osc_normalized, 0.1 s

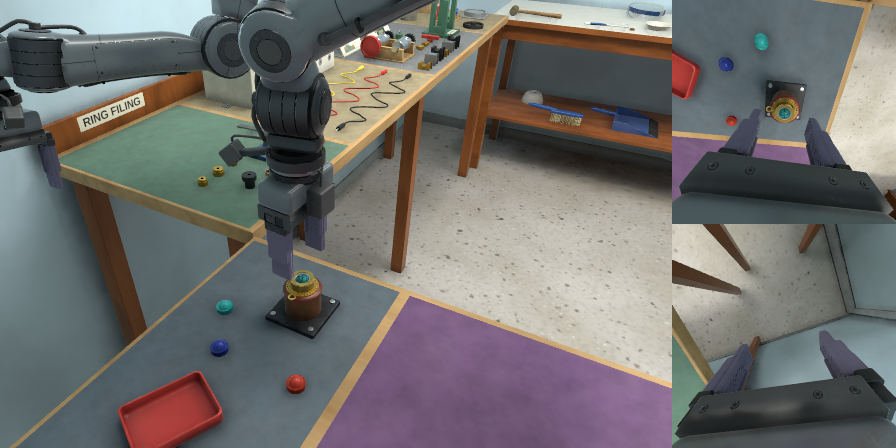R 479 -460 98, 13 10 -99, 99 -12 12, 94. L 416 31 108, 0 0 -100, -100 8 0, 62. Base. Camera 855 318 515, -73 -39 -57, -47 88 1

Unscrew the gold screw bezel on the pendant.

[0.000, 0.000, 0.000, 0.000, 0.000, 0.000, -1.00, -0.001, 0.002, -0.003, 0.000, 0.000, 0.000, -0.32, 0.000, 0.000, 0.000]
